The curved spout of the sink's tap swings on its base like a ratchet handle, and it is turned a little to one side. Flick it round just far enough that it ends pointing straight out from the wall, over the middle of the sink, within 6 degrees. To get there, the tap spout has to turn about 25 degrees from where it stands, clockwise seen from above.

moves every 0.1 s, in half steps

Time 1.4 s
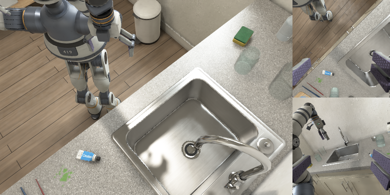C564 R373652392587507451453542422120e275687448 L471654372500600500600500493120e437630419

L500500500500500500460
L507504490496498499460
L520512474492494497460
L538522450484488496500
L554532429476482493460
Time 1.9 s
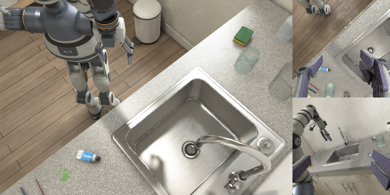C564 R373652392587507451453542422120e275687448 L474656367502600495600498497080e438631417

L563536419470478493460
L566536416469478492460
L565536415467478490460
L565536415469478489473e504516465
L566536414469476489500
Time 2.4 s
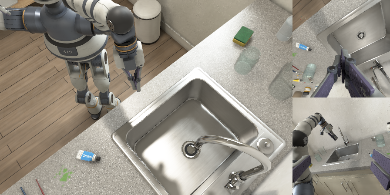C564 R373652392587507451453542422120e275687448 L492667344512595470598493518000e442633410

L566534414467478490500
L568532412467478490500
L566530414467478490500
L566530414467476490500
L566530414466476489500
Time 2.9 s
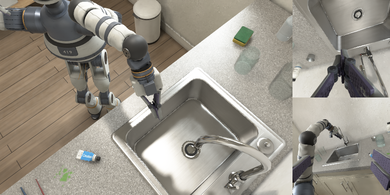C564 R373652392587507451453542422120e275687448 L508675322526583451592494539000e447638400

L566528414467478487500
L568526412467478490500e524542450
L561522416470480490500
L554518426472482492500
L541514442479486493500
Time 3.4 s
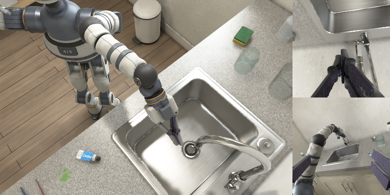C564 R373652392587507451453542422120e275687449 L523681302541568439584498555000e454648388

L530508459483490494500
L518502476490494496500
hold
hold
L500500500497500500500
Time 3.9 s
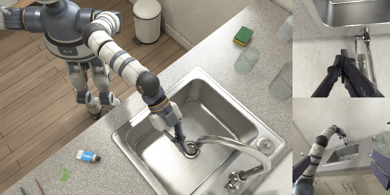C564 R373652392587507451453542422120e275687449 L527681298545564437581500558000e456652385

hold
hold
L508500486
L520500474
L538502473
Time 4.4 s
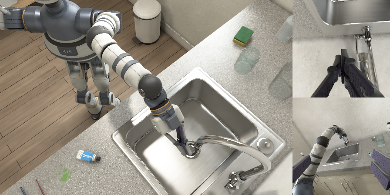C564 R373652392587507451453542422120e275687449 L528681296545563437581500558000e459654383

L549502484
L548500514499500499500
L540498539
L536496555
L537500556
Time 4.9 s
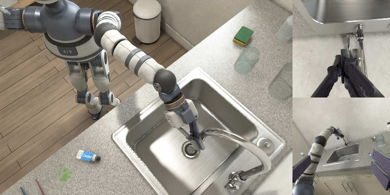C564 R373652392587507451453542422120e275687449 L539682300545563437581500558000e466652385

L540502554e509472523
L537502545e511482517
L531500534
L524498524
L513502513
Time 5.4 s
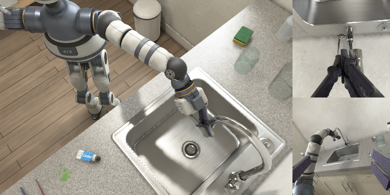C564 R373652393587507451453542422120e275687449 L547682311545563437581500558000e469647390

hold
hold
hold
hold
L484498504
L466498511
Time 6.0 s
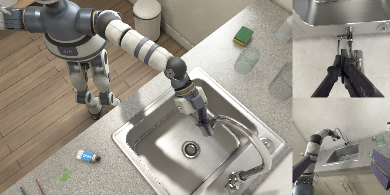C564 R373652392587507451453542422120e275687449 L547682311545563437581500558000e468647390

L445496527
L435494540500500500540
L431494553500500500540
L435494557503500500540
L439494558504500501540e432476543
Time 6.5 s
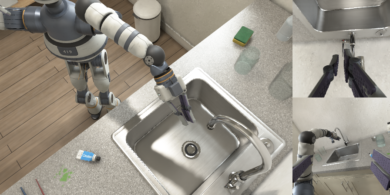C564 R373652392587507451453542422120e275687449 L530680323546562436581499558022e453637400

L446494554503500503540
L459496544501500501540
L475496531501500501540
L487498516501500501540
L496500504501500501534
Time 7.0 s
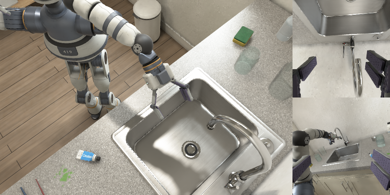C564 R373652392587507451453542422120e275687448 L522679331545562436581500558105e443634408

hold
hold
hold
hold
hold
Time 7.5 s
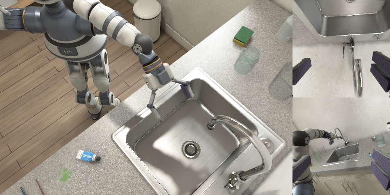C564 R373652392587507451453542422120e275687448 L522679331545563437581500558119e443634408

hold
hold
hold
hold
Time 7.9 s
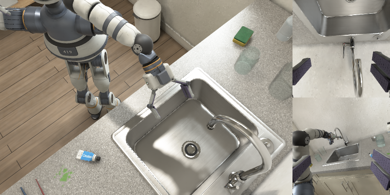C564 R373652392587507451453542422120e275687448 L522679331545563437581500558119e443634408

hold
hold
hold
hold
hold
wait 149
done
